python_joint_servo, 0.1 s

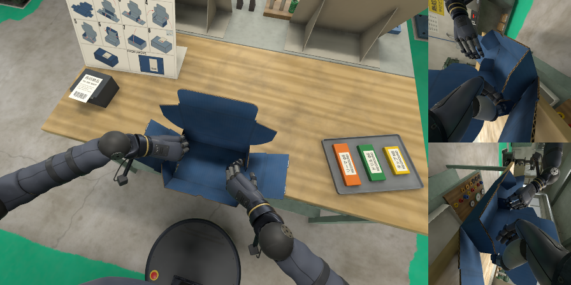R joints 7 49 -53 131 -6 -39 -21, 420 -104 933, 81 -9 -58, 12 99 1, 30, tips 15 25 125, 21 69 125, 4 70 126, -12 70 122, -28 72 109. L joints 16 47 -43 118 52 -45 -57, 454 125 901, 56 -2 -83, 3 100 0, 0, tips 16 -40 124, 21 -53 125, 4 -52 125, -12 -51 122, -28 -50 109. Torso joints 789. Base. Camera 254 -60 1527, 37 11 -92, 28 -96 -1
right.servo_j([0.118, 0.851, -0.918, 2.291, -0.097, -0.687, -0.373])
right.gripper.move(0.030)
right.move_thumb(0.015, 0.025, 0.125)
right.move_index(0.021, 0.069, 0.125)
right.move_middle(0.004, 0.070, 0.126)
right.move_ring(-0.012, 0.070, 0.122)
right.move_little(-0.028, 0.072, 0.109)
left.servo_j([0.271, 0.823, -0.746, 2.059, 0.899, -0.790, -1.000])
left.gripper.move(0.000)
left.move_thumb(0.016, -0.040, 0.124)
left.move_index(0.021, -0.053, 0.125)
left.move_middle(0.004, -0.052, 0.125)
left.move_ring(-0.012, -0.051, 0.122)
left.move_little(-0.028, -0.050, 0.109)
torso.move(0.789)
base.move(0.000, 0.000, 0.000)

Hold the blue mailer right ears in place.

right.servo_j([0.070, 0.822, -0.913, 2.215, -0.166, -0.615, -0.360])
right.move_thumb(0.015, 0.024, 0.125)
right.move_index(0.021, 0.069, 0.126)
right.move_little(-0.028, 0.073, 0.109)
left.servo_j([0.269, 0.822, -0.745, 2.059, 0.896, -0.788, -0.999])
left.move_thumb(0.019, -0.068, 0.111)
left.move_index(0.020, -0.038, 0.118)
left.move_middle(0.005, -0.046, 0.121)
left.move_ring(-0.012, -0.047, 0.119)
